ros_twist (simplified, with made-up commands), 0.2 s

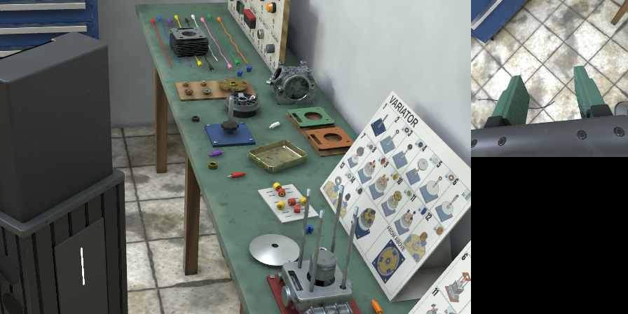R 656 -271 117, 13 -72 -68, -98 -19 0, 56. Base. Camera -1063 743 946, 48 -72 -50, -81 -58 6

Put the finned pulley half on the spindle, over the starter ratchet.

twist: {linear: {x: 0.000, y: -0.003, z: 0.001}, angular: {x: 0.00, y: 0.00, z: 0.00}}
gripper: {position: 0.056}
cmd_vel: {linear: {x: -0.078, y: -0.001}, angular: {z: 0.09}}
